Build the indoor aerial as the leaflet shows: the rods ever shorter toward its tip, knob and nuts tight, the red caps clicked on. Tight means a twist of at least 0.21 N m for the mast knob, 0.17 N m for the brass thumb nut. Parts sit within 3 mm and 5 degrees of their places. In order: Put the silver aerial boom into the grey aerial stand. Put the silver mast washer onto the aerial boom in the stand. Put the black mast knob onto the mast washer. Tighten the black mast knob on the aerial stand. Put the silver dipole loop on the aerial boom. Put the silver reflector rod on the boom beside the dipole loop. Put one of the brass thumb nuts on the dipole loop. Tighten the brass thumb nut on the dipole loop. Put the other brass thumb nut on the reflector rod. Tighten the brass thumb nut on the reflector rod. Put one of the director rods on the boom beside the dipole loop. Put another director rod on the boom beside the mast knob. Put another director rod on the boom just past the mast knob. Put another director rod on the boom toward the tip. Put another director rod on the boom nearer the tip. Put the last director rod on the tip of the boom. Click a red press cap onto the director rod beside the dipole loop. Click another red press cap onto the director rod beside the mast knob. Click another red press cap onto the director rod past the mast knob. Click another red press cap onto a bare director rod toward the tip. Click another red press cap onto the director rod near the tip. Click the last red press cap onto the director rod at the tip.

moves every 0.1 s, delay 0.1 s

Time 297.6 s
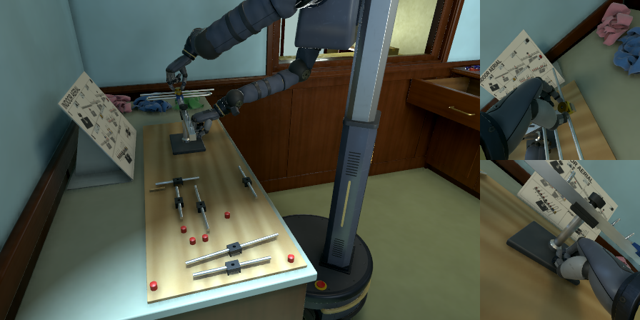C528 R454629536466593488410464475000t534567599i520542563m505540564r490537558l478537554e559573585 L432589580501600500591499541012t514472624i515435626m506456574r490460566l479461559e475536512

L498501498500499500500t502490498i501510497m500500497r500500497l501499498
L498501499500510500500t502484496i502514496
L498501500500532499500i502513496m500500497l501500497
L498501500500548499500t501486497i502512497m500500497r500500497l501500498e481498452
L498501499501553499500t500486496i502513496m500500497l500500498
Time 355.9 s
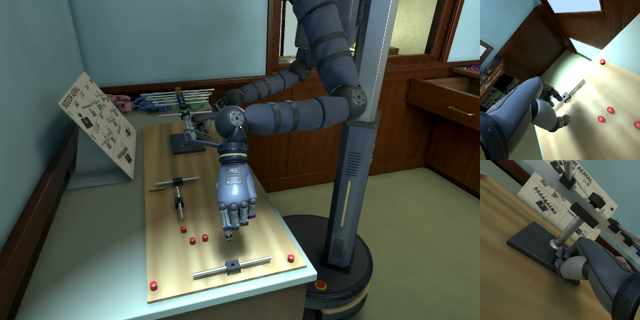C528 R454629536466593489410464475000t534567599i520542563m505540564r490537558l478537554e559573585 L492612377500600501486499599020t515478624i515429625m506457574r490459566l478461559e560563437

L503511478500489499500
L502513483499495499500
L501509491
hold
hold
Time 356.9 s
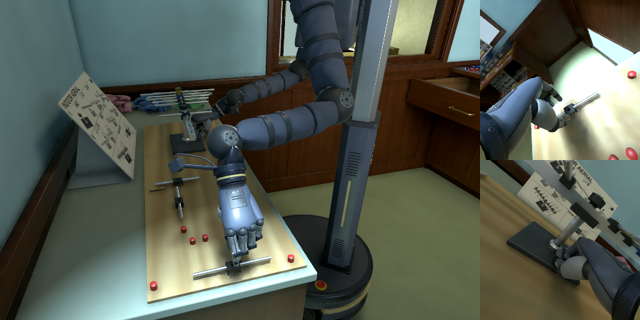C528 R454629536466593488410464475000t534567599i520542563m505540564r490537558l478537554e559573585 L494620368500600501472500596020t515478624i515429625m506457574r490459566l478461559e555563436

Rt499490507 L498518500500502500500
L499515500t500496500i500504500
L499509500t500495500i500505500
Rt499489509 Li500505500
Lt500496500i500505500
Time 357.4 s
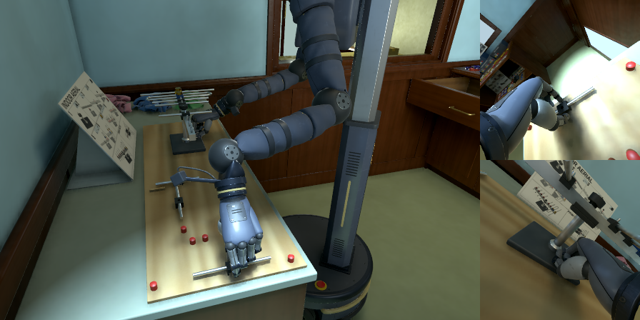C528 R454629536466593488410464475000t534568599i520542563m505540564r490537558l478537554e559573585 L494625368500600500474500596013t515473624i516434626m506457574r490459566l478461559e554564437

Lt500496500i500505500
Lt500496500i500505500
Lt500501500i500502500
Lt500495499i500506498r500500499
Rt498489508 Lt501490497i502511496m500500497r500500497l501500498
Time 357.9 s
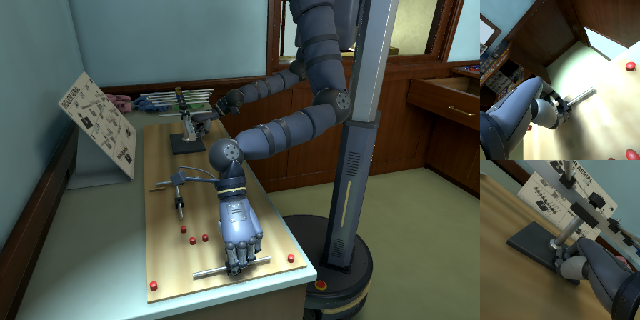C528 R454629536466593489410464475000t534568599i520542563m505540564r490537558l478537554e559573585 L494625368500600500474500596010t515472624i515438626m506457574r490459566l478461559e554564437

Lt501485496i502514495
Lm500500497r500500497l501499497e496505507
L498500500t501485496m500500497r500500497e490511515
Lm500500497r500500497l500500498e487513519
Lm500500497r500500497l500500498e490510515
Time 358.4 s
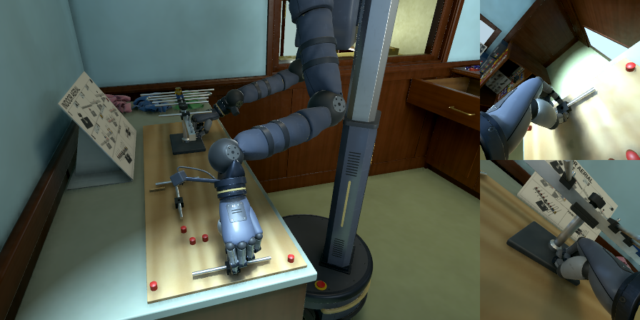C528 R454629536466593488410464475000t534567599i520542563m505540564r490537558l478537554e559573585 L494625368500600500474499596008t515471624i515439625m506456569r490459561l479460556e550568442

hold
Lm500500497r500500497l500499498
hold
Lm500500497r500499497l500499498
hold
L499496502m500499498l500499498
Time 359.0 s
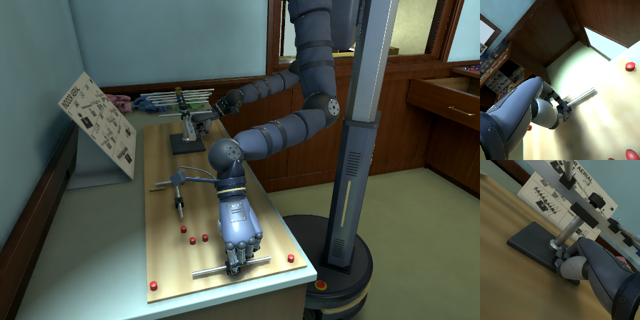C528 R454629536466593488410464475000t534567598i520542563m505540564r490537558l478537554e559574585 L494625368500600500474500596008t515471624i515439625m506456565r490459557l478459553e549569444

Rt499490509 L498485504m500499498r499499499
L496479510500504500500
L493482517500511500500
L492487523500517499500
L491489525500518499500
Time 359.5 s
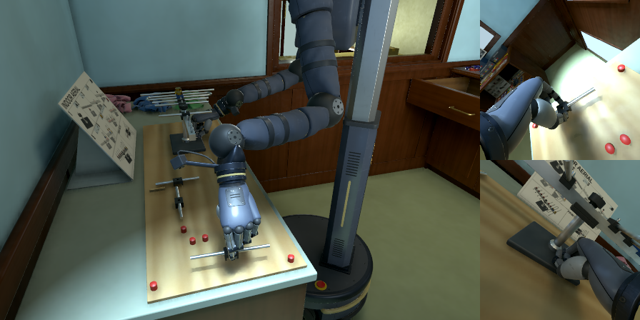C528 R454629536466593488410464475000t534567599i520542563m505540564r490537558l478537554e559574585 L492616375500600500488500599009t515471624i515439625m506455563r490458556l478458551e555569446

L490490526501518500500
L490490525501519500500
L491490525500519500500
L491490525500518500500
L491491526501518500500e519491496
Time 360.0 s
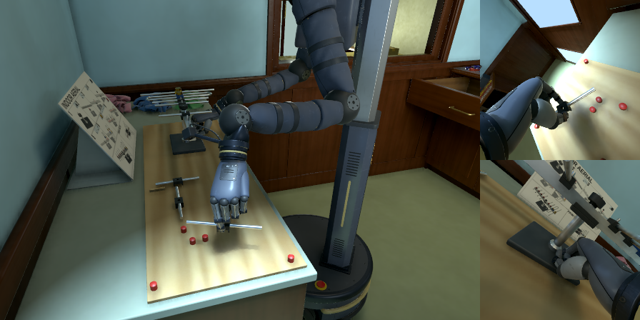C528 R454629536466593489410464475000t534567599i520542563m505540564r490537558l478537554e559574585 L488610387500600500520500598009t515471624i515439625m506455563r490458556l478458551e566567448

L490490525501519500500e521484486
L490490525500519500500e521480481
L491490525500518500500e517483485
L491490525501518500500
L490490525501519500500
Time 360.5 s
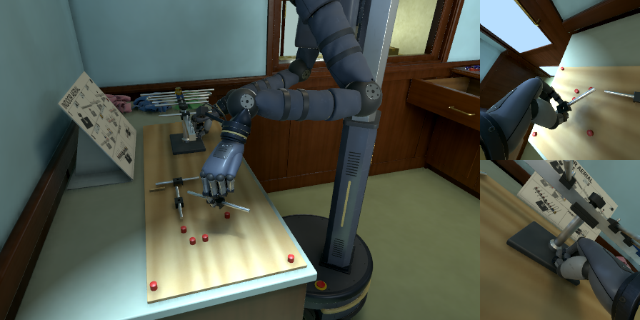C528 R454629536466593488410464475000t534567599i520542563m505540564r490537558l478537554e559573585 L483604403500600500556500583009t515471624i515439625m506455563r490458556l478458551e575558441

L490490525501519500500
L491490525501518500500e506493495
Rt498489508 L491490525500518500500e504494495
L490490526500518500500
L490490525500519500500
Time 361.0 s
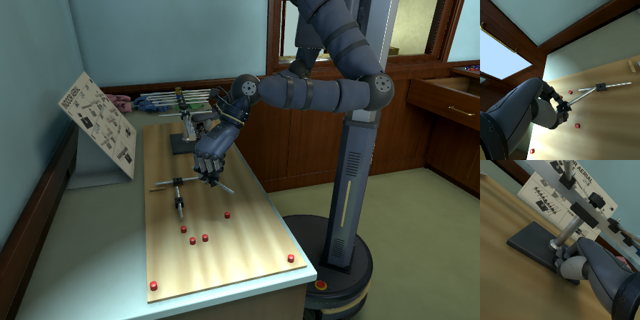C528 R454629536466593488410464475000t534567599i520542563m505540564r490537558l478537554e559574585 L479598415500600500579500561009t515471624i515439625m506455563r490458556l478458551e578554436

L491491525501519500500
L491491525501518500500
L490490525501518500500
L490490526500518500500
L490490526500518500500
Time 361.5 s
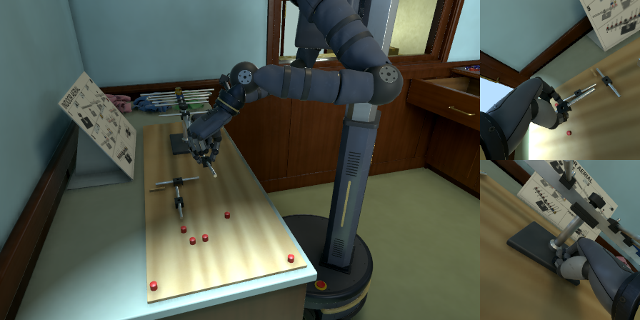C528 R454629536466593488410464475000t534567599i520542563m505540564r490537558l478537554e559574585 L475593429500600500596500529009t515471624i515439625m506455563r490458556l478458551e577547428

L490491525501519499500
L491491525501519499500
L491491526500518500500e487495488
L490492526500518500500e484496489
L490492526501518500500
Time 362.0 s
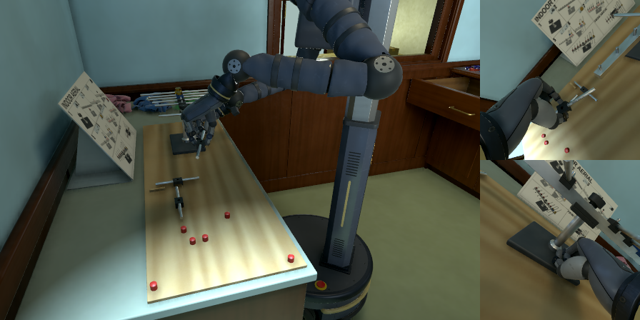C528 R454629536466593489410464475000t534567599i520542563m505540564r490537558l478537554e559574585 L470587444501600500600499494009t515471624i515439625m506455563r490458556l478458551e569542419

L490492526501519500500
L490493526500519500500
L490494527500518500500
L490494527501518500500
L489495527501518500500
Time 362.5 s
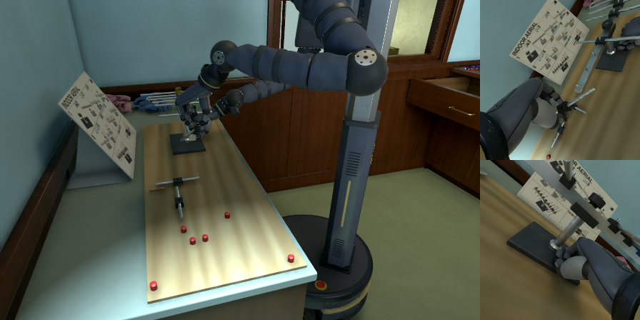C528 R454629536466593489410464475000t534567599i520542563m505540564r490537558l478537554e559573585 L466583458500600500591500459009t515471624i515439625m506455563r490458556l478458551e556537411

L490496527500518499500
Rt499490509 L490496527500518499500
L490497527501519500500t502485495i502512496r500499500
L489498527501519500500
Rt499490508 L489499527500518500500
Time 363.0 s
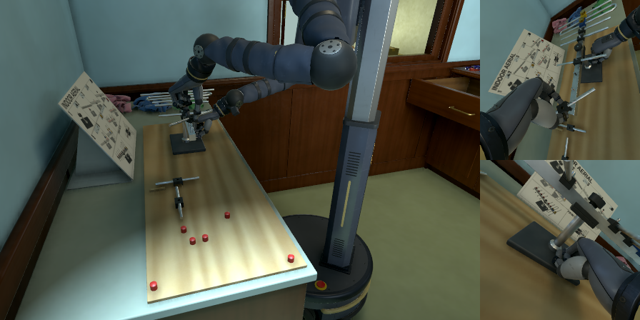C528 R454629536466593489410464475000t534567599i520542563m505540564r490537558l478537554e559573585 L461581473501600500571499430008t515470624i515438625m506455563r490457556l478458551e536531406

Rt499491507 L490500528501518500500
L490501528501518500500
L489501528501518500500
Rt498490508 L490501527500518500500
L490503526500518500500e466502513
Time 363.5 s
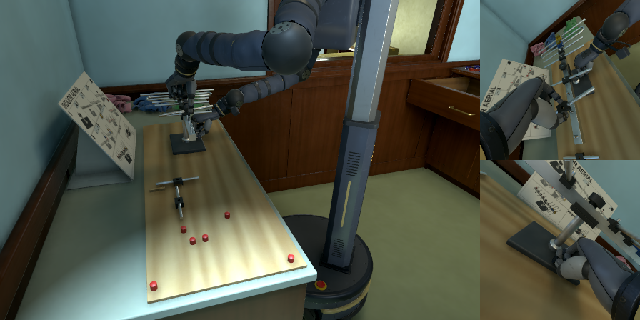C528 R454629536466593489410464475000t534567599i520542563m505540564r490537558l478537554e559573585 L456580490501600499539499408008t515470624i515438625m506455563r490457556l478458551e513523407

Rt498489508 L490507524501515500500
Rt498490507 L492513519501508500500
Rt499489508 L495513512
L498507506
hold
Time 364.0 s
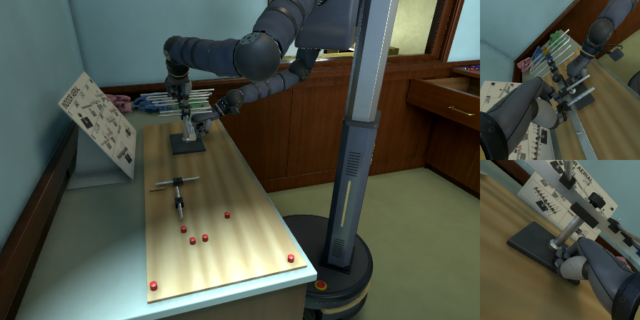C528 R454629536466593488410464475000t534567598i520542563m505540564r490537558l478537554e559574585 L453585498500600499526499403008t515470624i515438625m506455563r490457556l478458551e506532414

hold
L498501500
L499502500
L501502500501501501500
Rt498490509 L502502500501501502500
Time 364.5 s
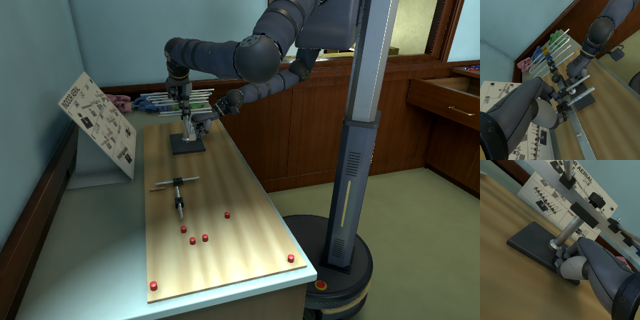C528 R454629536466593488410464475000t534567598i520542563m505540564r490537558l478537554e559574585 L454585498500600500525500403008t515470624i515438625m506455563r490457556l478458551e507532414

L501502500500500501500
L499503500
L497504500
L497504500
L498503500
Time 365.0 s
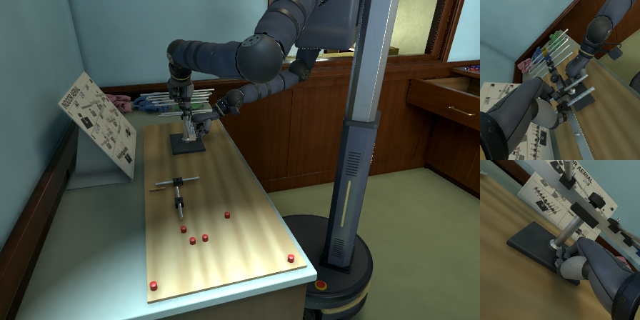C528 R454629536466593488410464475000t534567599i520542563m505540564r490537558l478537554e559574585 L454587498498600500525501403008t515470624i515438625m506455563r490457556l478458551e508532413

L499503500
L499504501
L498504501
L498505500
L498506500
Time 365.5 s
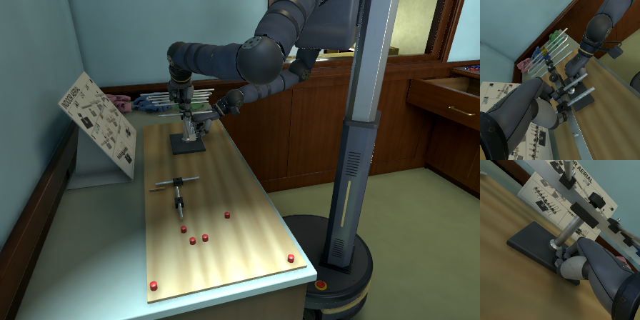C528 R454629536466593488410464475000t534567599i520542563m505540564r490537558l478537554e559574585 L454588498498600500526501403008t515470624i515438625m506455563r490457556l478458551e508533414

L499507500
L499506500
L499506501
L498506501
Rt499490508 L498505500
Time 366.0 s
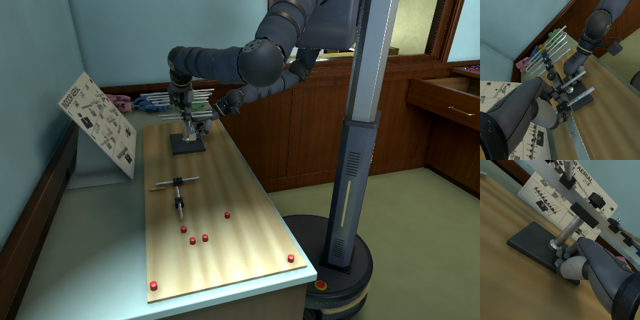C528 R454629536466593488410464475000t534567599i520542563m505540564r490537558l478537554e559574585 L454591498499600500525500403008t515470624i515438625m506455563r490457556l478458551e508534414

L499504500
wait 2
Lt501492498i501508498
L499501501t500499500i500501500
Lt500501500i500499500
L498501500t500502500i500497500
L498501500t500503500i500496500
Lt501505500i500494500m500500502r500501502l500501501
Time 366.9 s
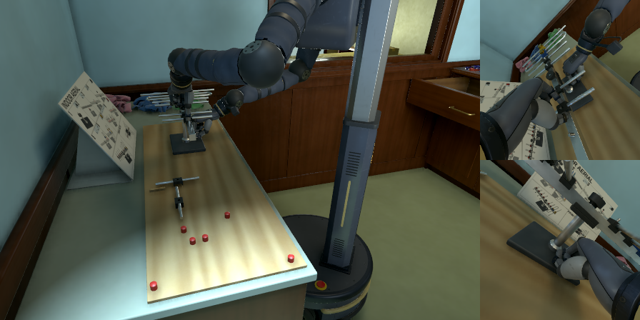C528 R454629536466593488410464475000t534567599i520542563m505540564r490537558l478537554e559574585 L454592498499600500525501403012t515472624i515436625m506455563r490457556l478458551e509534414

Li500493500m500501505l500502503
Li500494500m500500506r500502506l501502506
L498499500i500497500m500500506r500501504l500501504
L497491497t500501500m500500506l500500503
L495484492500497500500i500501500m500501505r500500502l500500502
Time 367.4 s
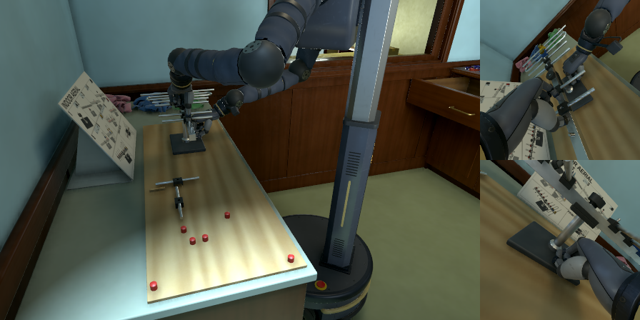C528 R454629536466593488410464475000t534567599i520542563m505540564r490537558l478537554e559574585 L454590498498600500525501403020t515477624i515428625m506456571r490459562l478460556e508533414

L491488483500491500500
L488495475500485499500r500500502l501500502
L487499472500482499500m500500501r500500502
Rt498491508 L487502472500482500500r500500502
L489504471499482500500l500501501
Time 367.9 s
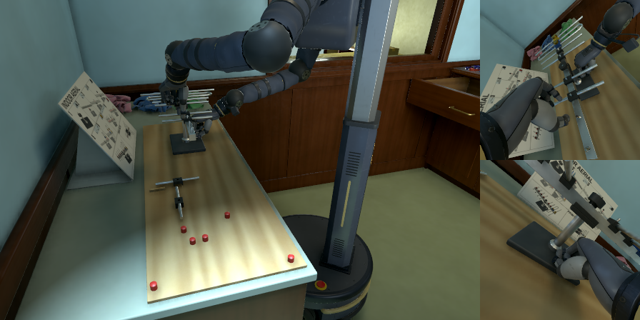C528 R454629536466593488410464475000t534567599i520542563m505540564r490537558l478537554e559574585 L449586485499600500550501414020t515477624i515429625m506457574r490459565l479460559e513523407

L491506470499482500500r500501501
L494509471500482500500
L497511471500481500500
L499512471499482500500
L500513472499482499500
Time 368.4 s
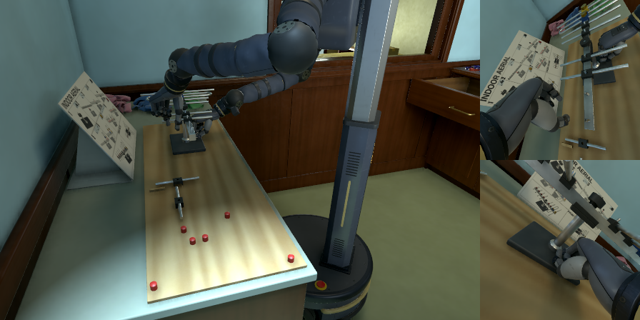C528 R454629536466593488410464474000t534568599i520542563m505540564r490537558l478537554e559574585 L447590470499600500575501434020t515477624i515429625m506457574r490460566l478461560e527528405

L501514472500482499500
Rt498490508 L503515472500482500500
L503516473499482500500
L504516474499482500500
L504516474500482500500
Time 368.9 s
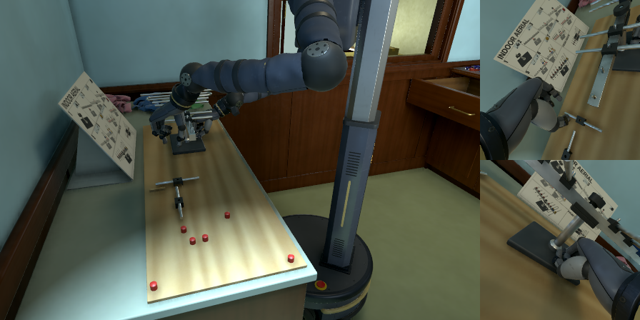C528 R454629536466593489410464474000t534568599i520542563m505540564r490537558l478537554e559574585 L449597454499600500593500464020t515477624i515429625m506457574r490460566l478461560e542537409

L505517474500482500500
L505517474499482499500
L505516474499482499500
L505516474500482500500
L505517475500482500500
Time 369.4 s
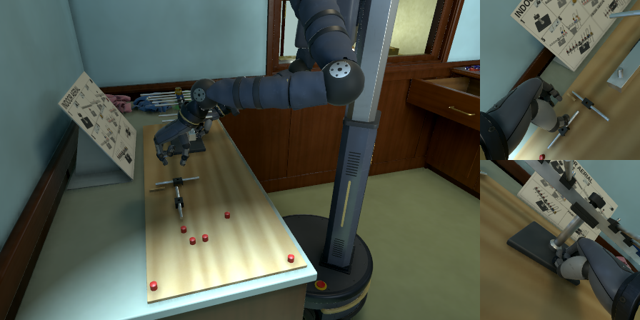C528 R454629536466593489410464475000t534568599i520542563m505540564r490537558l478537554e559574585 L453606439500600500600500498020t515477624i515429625m506457574r490460566l478461560e553546417

Rt499490508 L504517475500481500500
L504518476500483500500
L504519481499489500500
L502517487
L500511493
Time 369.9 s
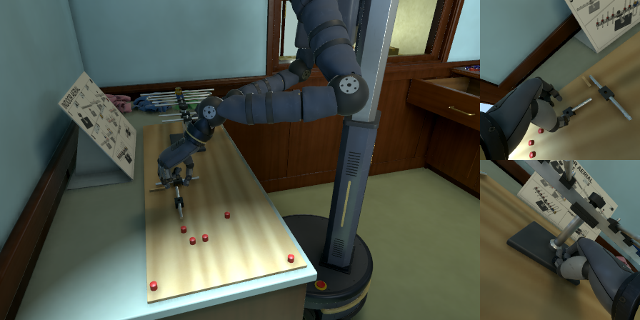C528 R454629536466593489410464475000t534568599i520542563m505540564r490537558l478537554e559574585 L456616426500600500597500526020t515477624i515429625m506457574r490460566l478461560e558553424

hold
hold
hold
L498509501500499499500
L498518500500498499500
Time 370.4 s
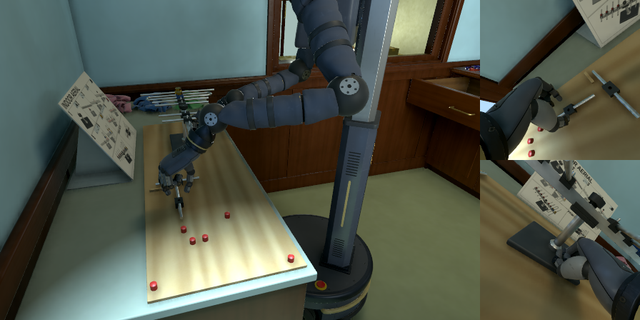C528 R454629536466593489410464475000t534568599i520542563m505540564r490537558l478537554e559574585 L456618426500600500597500526020t515477624i515429625m506457574r490460566l478461560e557554425

L499519500
L499515500500499500500t500497500i500504500
L499509500t500496500
Rt498489508 Li500505500
Lt500497500i500505500
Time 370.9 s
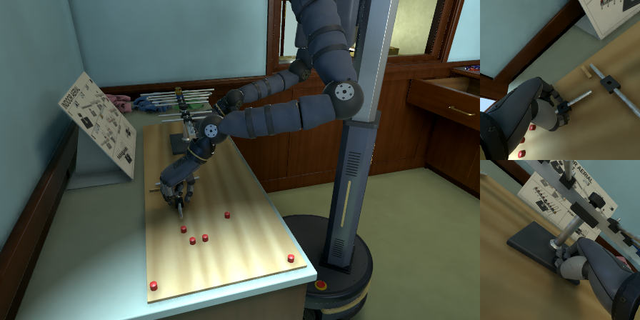C528 R454629536466593489410464475000t534568599i520542563m505540564r490537558l478537554e559574585 L456625426500600500596500528014t515474624i515433625m506457574r490460566l478461560e557557427

Lt500497500i500505500
Lt500497500i500505500
Lt499497500i500505500
Rt498490509 Lt500501500i500501500
Lt500495499i501506498m500500499l501500499
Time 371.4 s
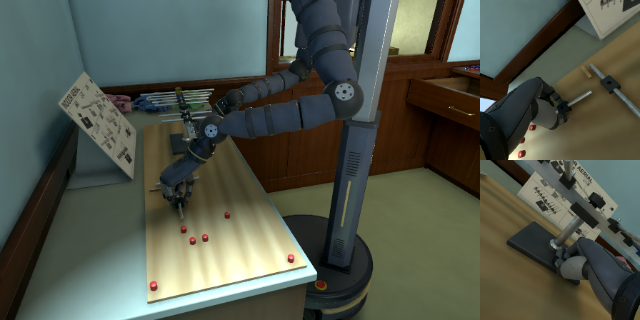C528 R454629536466593489410464475000t534567599i520542563m505540564r490537558l478537554e559574585 L456624426500600500596500528010t515472624i515437626m506457574r490460566l478461560e557557427

L498499501t501489497i502511496m500500497r500500497l501500497
L498489502t501485496i502513495
L498478504500501500500m500500497r500500497l501500497
L499475509500508500500i502512496m500500497r500500497l501499497
L499476514500515499500m500500497
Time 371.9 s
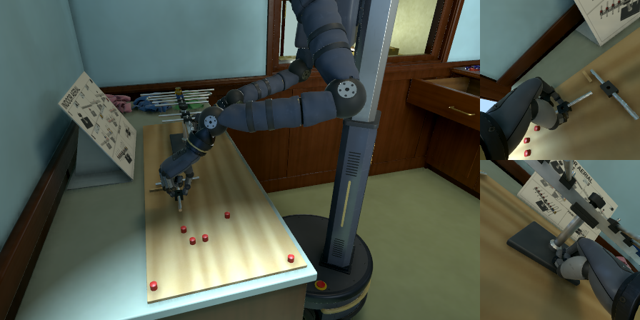C528 R454629536466593488410464475000t534567599i520542563m505540564r490537558l478537554e559574585 L456615429500600500598500519008t515471624i516439625m507456570r490460561l479461555e558553424

L499477517500518499500t502486496m500500497r500500497l500500498
L499477518501519500500m500500497r500499497l500500498
L499477518501519500500
L499478518500519499500i501513496m500500497r500499498l500499498
L499478519500519499500
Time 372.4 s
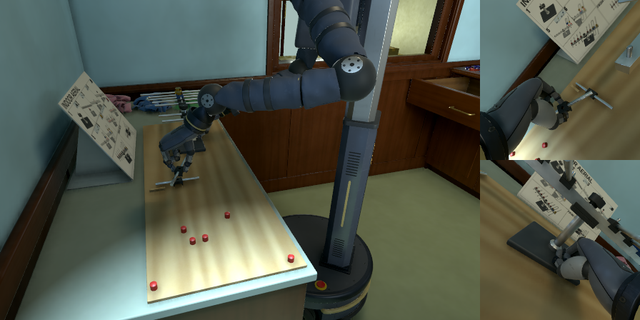C528 R454629536466593489410464475000t534567599i520542563m505540564r490537558l478537554e559574585 L456603438500600499599500487008t515470624i516439625m507456566r490459558l479460553e554538411

L499478519501518500500e490477486
L498478519501518500500m500499498r500499499l500499499e494490494
Rt499490508 L499479519500519500500e495501500
L499479521500519500500e495506502
L499481521501518499500r499499499e490502500
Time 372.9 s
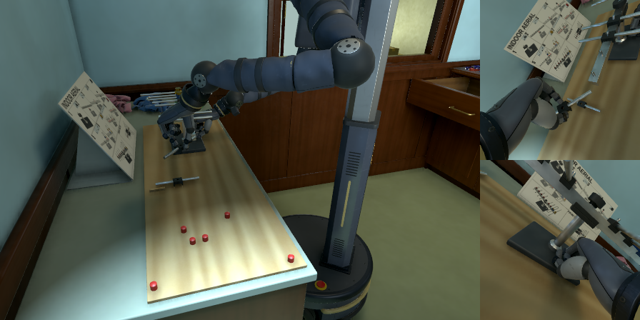C528 R454629536466593488410464475000t534567599i520542563m505540564r490537558l478537554e559573585 L457591448499600500588500453009t515470624i515439625m507455563r490458557l478459551e551534408

L498482523501518499500e485494495
L498484524500519500500
L499486525500519500500
L499488526500518499500
L499491528500518499500
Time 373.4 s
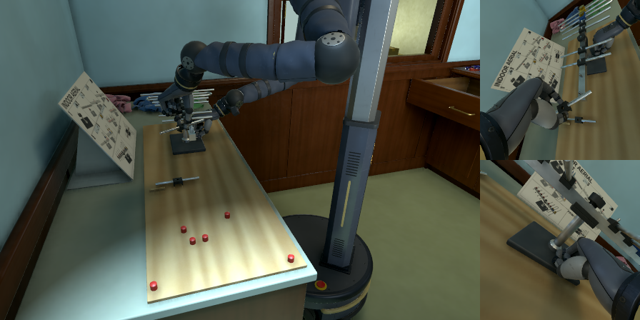C528 R454629536466593489410464475000t534567599i520542563m505540564r490537558l478537554e559573585 L457582462500600500566500425009t515470624i515439625m507455563r490458556l478459551e540529405

L499495529501519500500
L499498529501518500500
L499500530500518500500
L499502530500519500500
L499505528501517499500
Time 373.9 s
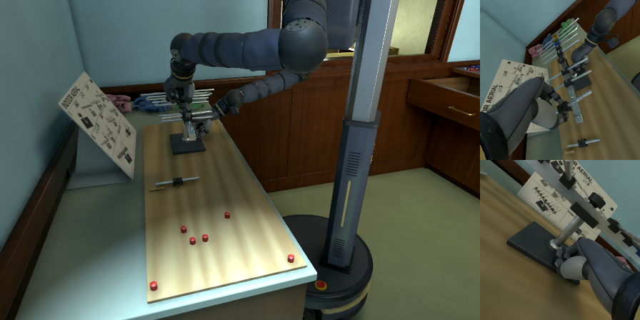C528 R454629536466593489410464475000t534567599i520542563m505540564r490537558l478537554e559573585 L457580478499600499535500406009t515470624i515439625m507455563r490458556l478459551e523523404

Rt498490508 L499510522501510499500e473488503
L499514515e483493503
L499511508
hold
L498501500500500500500
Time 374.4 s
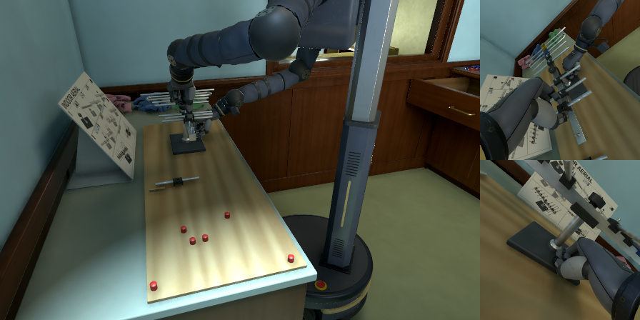C528 R454629536466593489410464475000t534567599i520542563m505540564r490537558l478537554e559573585 L458585485500600500527500404009t515470624i515439625m507455563r490458556l478459551e514519406

hold
hold
L498503500500501500500
L497504500
L497504500
L498504500
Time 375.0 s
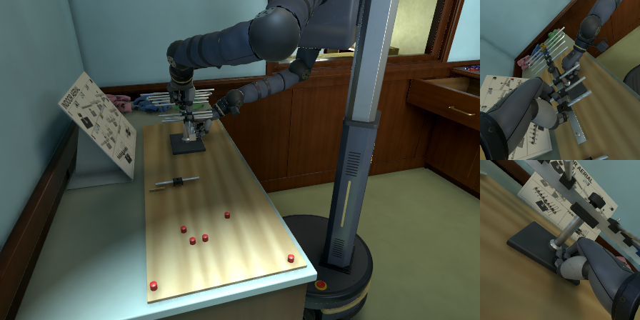C528 R454629536466593488410464475000t534567599i520542563m505540564r490537558l478537554e559573585 L457586485500600500526500403009t515470624i515439625m507455563r490458556l478459551e514520406

L498504500
L498503500
L498503500
L498504501
L498505501
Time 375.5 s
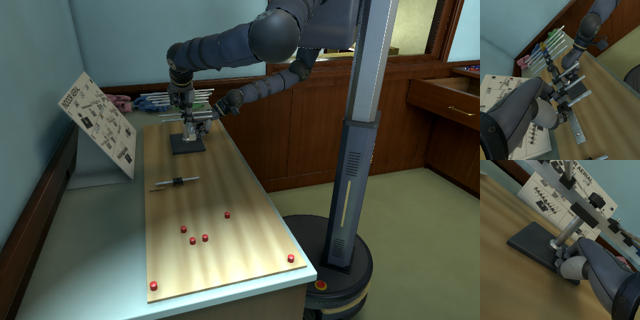C528 R454629536466593488410464475000t534567599i520542563m505540564r490537558l478537554e559573585 L457587485500600500526500403009t515470624i515439625m507455563r490458556l478459551e514520406

L499506500
L498506500
L498506500
L498506500
L499506500
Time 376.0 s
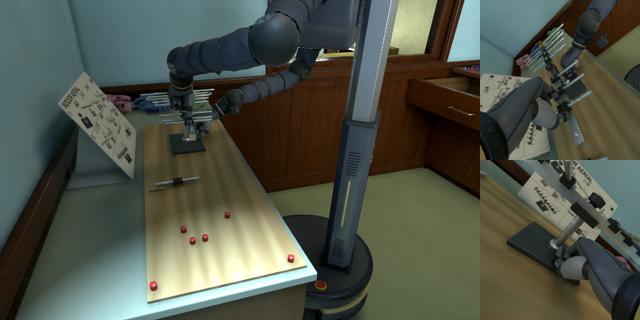C528 R454629536466593488410464475000t534567599i520542563m505540564r490537558l478537554e559573585 L457590485500600500526500403009t515470624i515439625m507455563r490458556l478459551e514522407

L499505501
L498504501
L498503500
hold
hold
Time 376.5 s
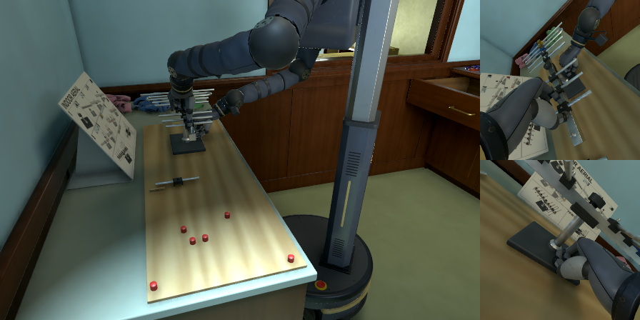C528 R454629536466593488410464475000t534567599i520542563m505540564r490537558l478537554e559573585 L457592485500600500526500403009t515470624i515439625m507455563r490458556l478459551e514523407

Lt501490497i502510497r500499500
L498500500500501500500t500496499i500503499
Lt500501500i500499500r500501500
Rt499491508 Lt500502500i500498500r500501500
Lt500503500i500497500
Lt500504500i500496500
